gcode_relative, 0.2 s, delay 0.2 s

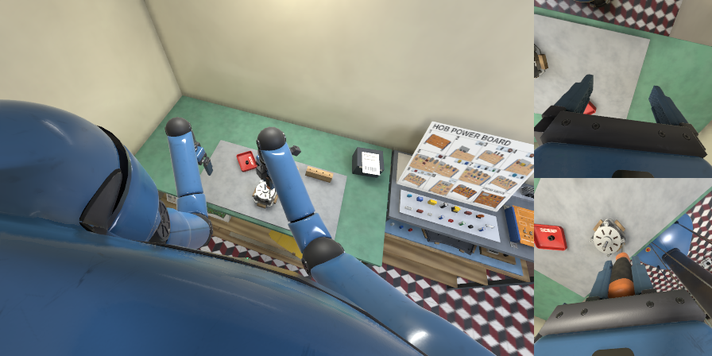R 435 178 227, 0 0 -100, -48 -88 0, 30. L 400 480 165, 0 0 -100, -10 99 0, 94. Base. Head 25 60. Camera 90 28 912, 45 21 -87, 43 -90 0

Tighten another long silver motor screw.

T1 G91 G1 X0.4 Y0.1 Z-4.7 A0.0 B0.0 C12.5 S24.5
